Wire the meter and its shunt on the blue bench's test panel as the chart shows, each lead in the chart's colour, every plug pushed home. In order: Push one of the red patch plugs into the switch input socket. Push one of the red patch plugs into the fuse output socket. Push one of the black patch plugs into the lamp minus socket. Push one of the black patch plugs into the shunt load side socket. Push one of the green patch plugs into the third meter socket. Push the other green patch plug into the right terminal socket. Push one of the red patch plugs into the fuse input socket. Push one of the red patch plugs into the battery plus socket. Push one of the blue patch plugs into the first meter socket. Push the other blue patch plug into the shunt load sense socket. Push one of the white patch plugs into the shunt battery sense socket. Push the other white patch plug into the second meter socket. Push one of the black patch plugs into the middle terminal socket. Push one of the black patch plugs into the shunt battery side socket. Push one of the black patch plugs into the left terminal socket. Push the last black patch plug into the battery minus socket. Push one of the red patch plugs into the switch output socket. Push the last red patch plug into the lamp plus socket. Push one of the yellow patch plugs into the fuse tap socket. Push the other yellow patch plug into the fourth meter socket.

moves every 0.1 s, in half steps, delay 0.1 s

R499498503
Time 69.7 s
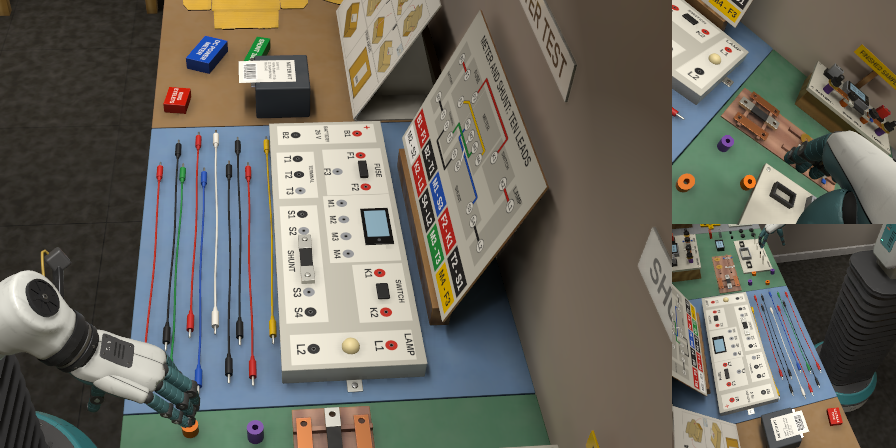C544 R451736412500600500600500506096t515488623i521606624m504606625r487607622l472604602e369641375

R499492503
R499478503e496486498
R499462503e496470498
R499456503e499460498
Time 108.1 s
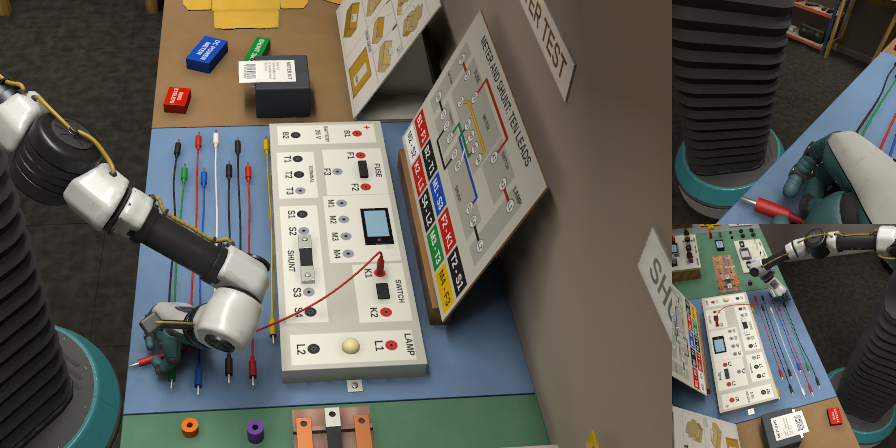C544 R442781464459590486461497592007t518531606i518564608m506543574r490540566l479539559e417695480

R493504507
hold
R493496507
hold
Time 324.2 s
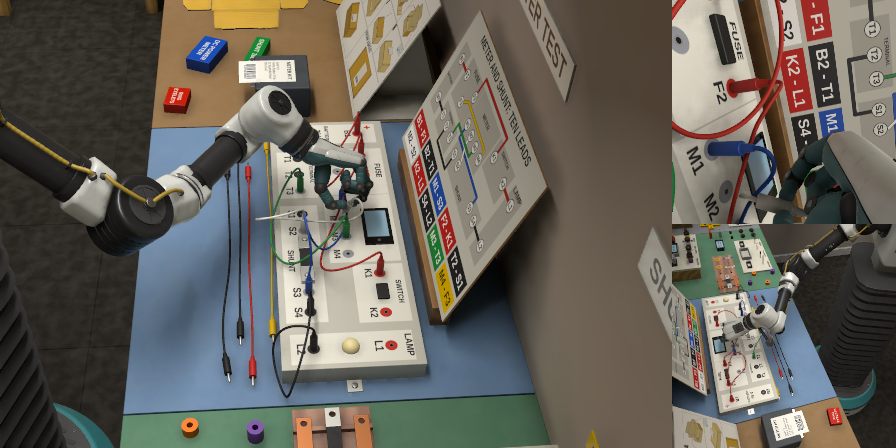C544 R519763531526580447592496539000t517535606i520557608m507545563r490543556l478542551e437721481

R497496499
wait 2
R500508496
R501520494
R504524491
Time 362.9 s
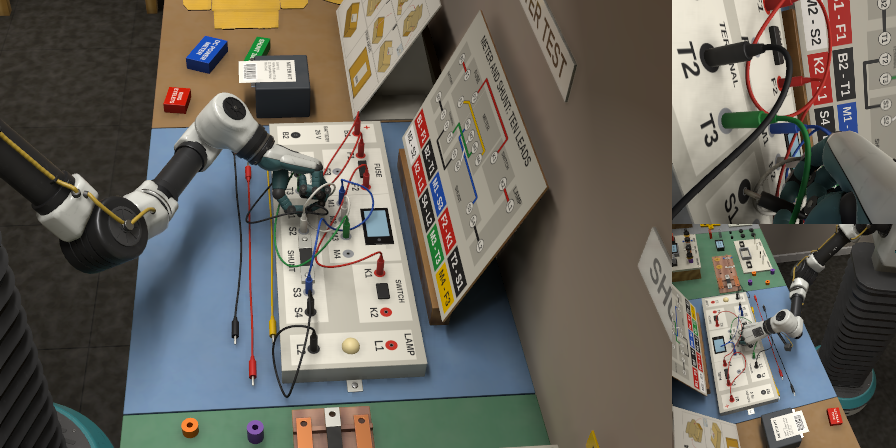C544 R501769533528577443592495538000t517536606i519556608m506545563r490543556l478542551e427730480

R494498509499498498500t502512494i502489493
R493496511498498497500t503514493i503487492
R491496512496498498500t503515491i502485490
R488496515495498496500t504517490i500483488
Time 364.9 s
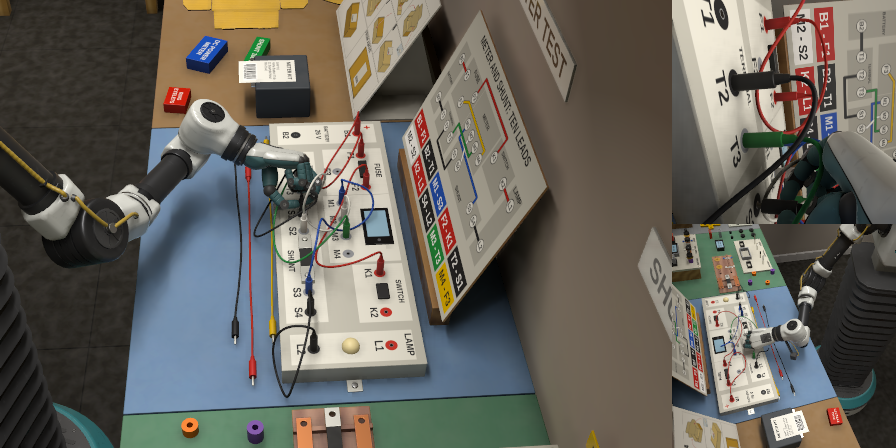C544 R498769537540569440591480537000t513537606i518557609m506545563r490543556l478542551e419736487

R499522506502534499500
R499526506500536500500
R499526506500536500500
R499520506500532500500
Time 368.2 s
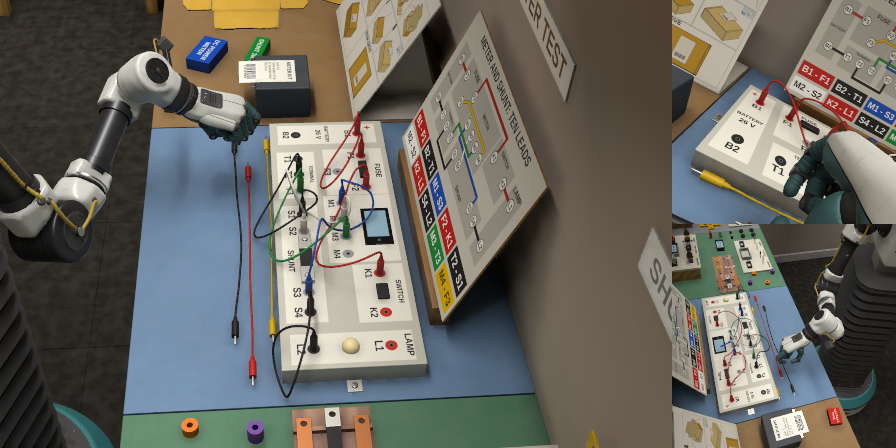C544 R465762577517596523598481503009t517530606i518564608m506544575r490540566l479539559e402743493

R483560537531492509500
R485546526523494507500
R489532516517496504500
R494514509508498502500
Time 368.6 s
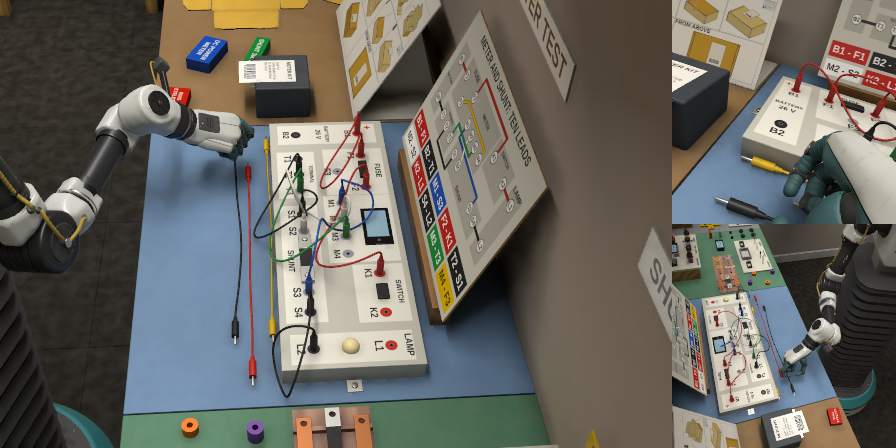C544 R462774585511589544599486504009t517530606i518564608m506544575r490540566l479539559e398745490

hold
hold
hold
hold
R510514520497496499500
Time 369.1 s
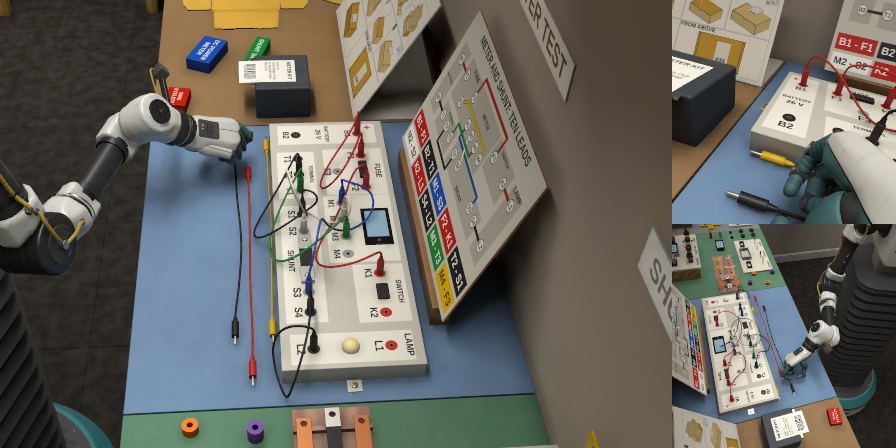C544 R461776586509588547599487505009t517530606i518564608m506544575r490540566l479539559e398745489

R518530536493494500500
R515536535493496500500
R505530520498498501500
R493522507506500510500
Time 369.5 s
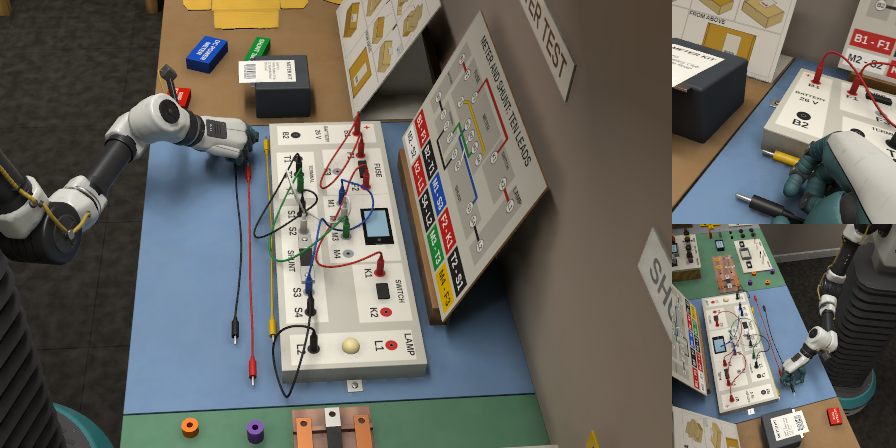C544 R464781591508589544599487508009t517530606i518564608m506544575r490540566l479539559e399744496

R483514499513500520500
R483508496510500520500
hold
Rt499497502
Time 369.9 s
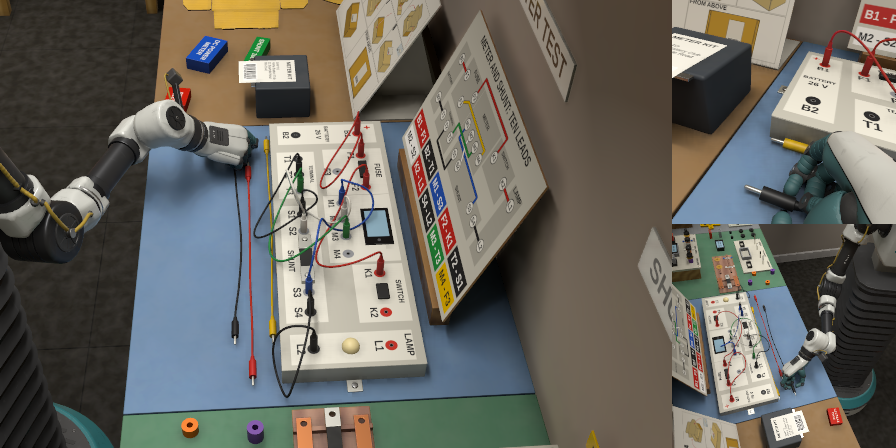C544 R462784592500587550600496507006t518533605i518564608m506544575r490540566l479539559e399744495

Rt499497502
Rt499496502i500499500
hold
hold
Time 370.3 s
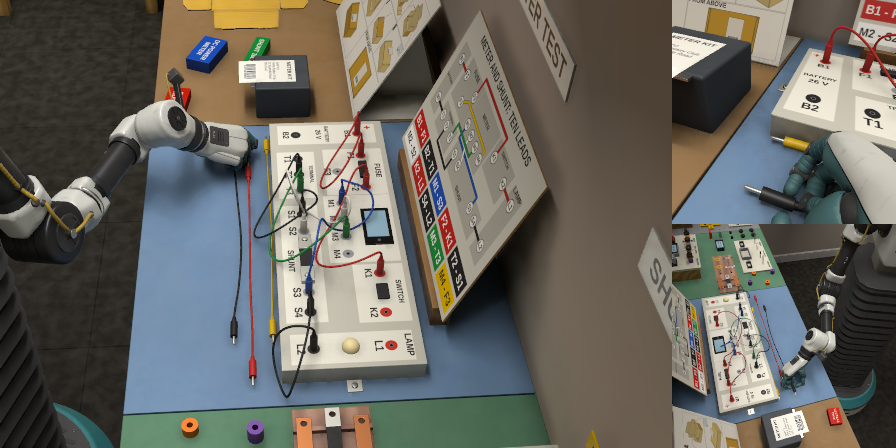C544 R462784592499587550600497507007t518532605i518564608m506544575r490540566l479539559e400744495

Rt499501502i500495500
Rt499502501
hold
Rt499502501i500495500
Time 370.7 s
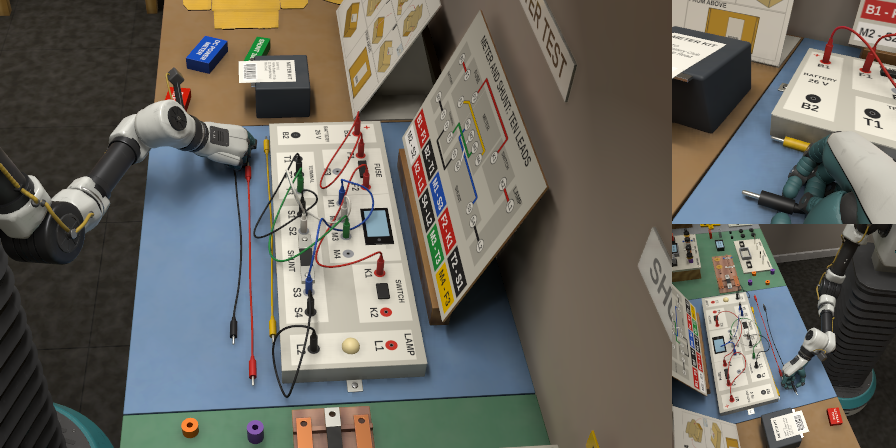C544 R461784592498587550600498508004t518533606i518561608m506544575r490540566l479539559e400744495

Rt499502501
Rt499501501i500501500
Rt500502499i501497498m500500499
Rt500506497i501493496m500500497r500500497l500501498
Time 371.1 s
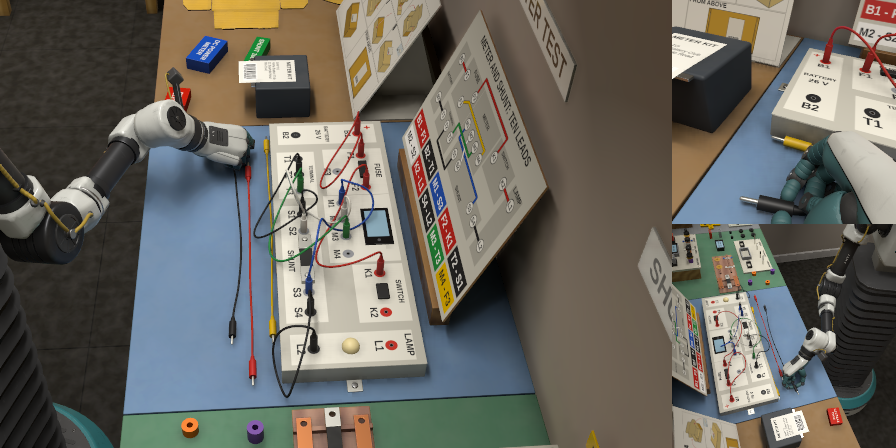C544 R461784592498587550600498508002t518534606i518558608m506544575r490540566l479539559e400744494

Rt500509496i502490495l501500497
Rm500500497r500500497l501500497
Rm500500497r500500497l501501497
R497498499i501492496m500500497r500500497l501500498
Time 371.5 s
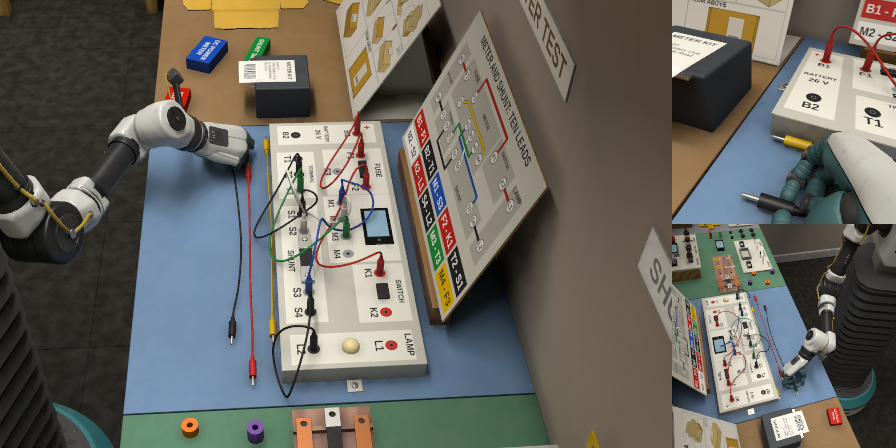C544 R461784592498587550600498508000t518535605i519556607m506544572r490540563l479539557e400744495

R497490499m500500497r500500497l500500498
R498478501m500500497r500501497l500500498
R498468501t500505497i501494497m500500497l500500498
R497466499t500503498i501497498m500500497r500501497l500501498
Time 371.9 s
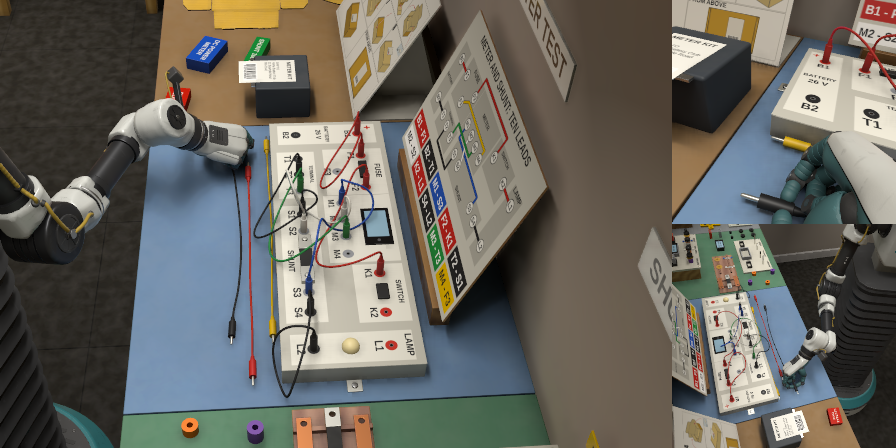C544 R461783592498587549600498507000t518535606i519556607m506544568r490540560l479539554e400744494

R497470499m500500497r500501498
R497480499m500501498l500501499
Ri500496499r500502499l500501499
hold
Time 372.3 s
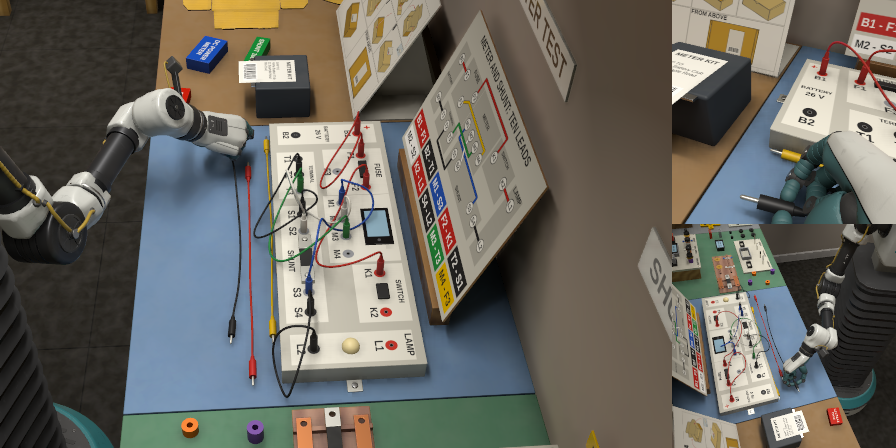C544 R461777592498587550600498507001t518535606i519557607m506544564r490541557l479540552e401744494

hold
hold
hold
R505480497492500495500
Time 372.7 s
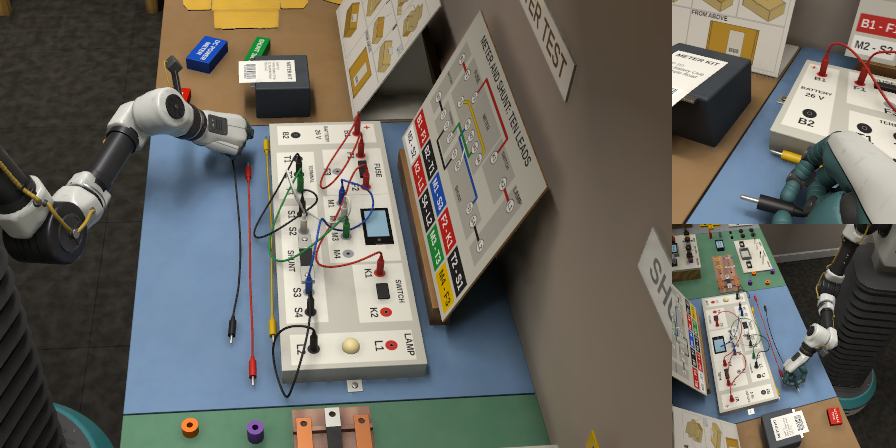C544 R461777592498587550600498507001t518535606i518557608m506545564r490543556l478541551e401744494

R515460493484498493500t500506497i501494496l500500501
R521434489475496490500t501508496i502492495
R525422484467494488500m500500499l500501500
R528414480464494487500t501510496i502491496
